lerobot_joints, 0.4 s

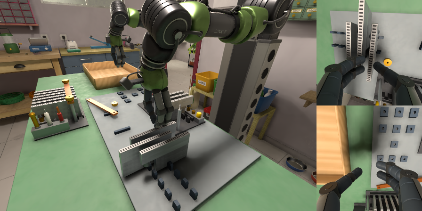R joints 3 13 90 -40 -95 -106, 556 -313 169, 0 0 -100, -12 99 0, 28, tips 0 -23 145, 12 22 146, -12 23 147. L joints 0 26 66 28 -91 91, 624 198 123, 0 21 -98, 0 -98 -21, 16, tips 0 17 146, 12 -16 146, -12 -16 147. Torso joints 824. Base. Camera 804 479 348, -48 -74 -47, -85 53 2
{"right_j1.pos": 2.7, "right_j2.pos": 13.5, "right_j3.pos": 90.1, "right_j4.pos": -39.6, "right_j5.pos": -94.5, "right_j6.pos": -105.9, "right_grip.pos": 22, "right_thumb_x.pos": 0.0, "right_thumb_y.pos": -23.1, "right_thumb_z.pos": 145.3, "right_index_x.pos": 11.5, "right_index_y.pos": 22.3, "right_index_z.pos": 146.5, "right_middle_x.pos": -11.5, "right_middle_y.pos": 22.5, "right_middle_z.pos": 146.7, "left_j1.pos": -0.1, "left_j2.pos": 25.9, "left_j3.pos": 65.9, "left_j4.pos": 27.9, "left_j5.pos": -91.4, "left_j6.pos": 91.2, "left_grip.pos": 13, "left_thumb_x.pos": 0.0, "left_thumb_y.pos": 16.9, "left_thumb_z.pos": 145.8, "left_index_x.pos": 11.5, "left_index_y.pos": -16.2, "left_index_z.pos": 146.3, "left_middle_x.pos": -11.5, "left_middle_y.pos": -16.1, "left_middle_z.pos": 146.6, "t1.pos": 823.5, "forward.pos": 0.0, "left.pos": 0.0, "turn_left.pos": 0.0}

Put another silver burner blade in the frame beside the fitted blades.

{"right_j1.pos": 2.7, "right_j2.pos": 13.5, "right_j3.pos": 90.1, "right_j4.pos": -39.6, "right_j5.pos": -94.5, "right_j6.pos": -105.9, "right_grip.pos": 22, "right_thumb_x.pos": 0.0, "right_thumb_y.pos": -22.3, "right_thumb_z.pos": 145.5, "right_index_x.pos": 11.5, "right_index_y.pos": 22.3, "right_index_z.pos": 146.4, "right_middle_x.pos": -11.5, "right_middle_y.pos": 22.8, "right_middle_z.pos": 146.6, "left_j1.pos": -0.2, "left_j2.pos": 26.1, "left_j3.pos": 62.3, "left_j4.pos": 27.9, "left_j5.pos": -88.4, "left_j6.pos": 89.6, "left_grip.pos": 13, "left_thumb_x.pos": 0.0, "left_thumb_y.pos": 16.9, "left_thumb_z.pos": 145.9, "left_index_x.pos": 11.5, "left_index_y.pos": -16.3, "left_index_z.pos": 146.2, "left_middle_x.pos": -11.5, "left_middle_y.pos": -15.7, "left_middle_z.pos": 146.5, "t1.pos": 823.5, "forward.pos": 0.0, "left.pos": 0.0, "turn_left.pos": 0.0}
